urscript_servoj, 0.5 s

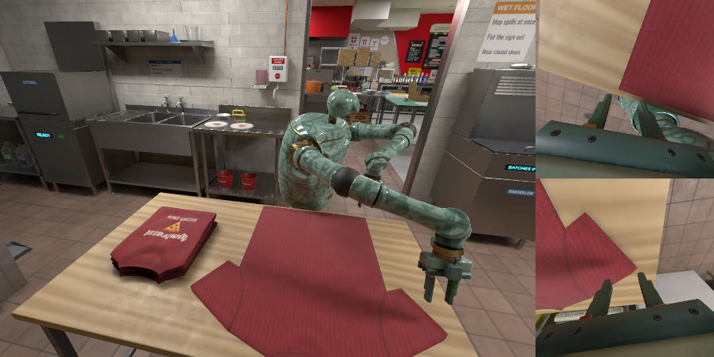R joints 109 38 -112 50 -119 89 -135, 678 -451 889, 15 -28 -95, 84 54 -3, 45. L joints 116 -2 -105 106 124 -85 74, 360 -71 881, 0 0 -100, -83 -56 0, 45. Torso joints 232. Base. Camera 579 -1108 1467, -55 72 -43, 79 61 2
servoj([1.9080, 0.6631, -1.9510, 0.8732, -2.0758, 1.5560, -2.3613]) # right
rq_move(151) # right
servoj([2.0248, -0.0348, -1.8281, 1.8559, 2.1576, -1.4885, 1.2872]) # left
rq_move(151) # left
set_torso([0.232])
set_base([0.000, 0.000, 0.0000])

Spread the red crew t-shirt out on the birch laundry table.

servoj([1.8069, 0.5977, -1.9151, 0.6643, -2.0373, 1.4722, -2.3878]) # right
rq_move(161) # right
servoj([1.9580, -0.0983, -1.8527, 1.8011, 2.0928, -1.4788, 1.2273]) # left
rq_move(162) # left
set_base([0.000, 0.000, 0.0001])
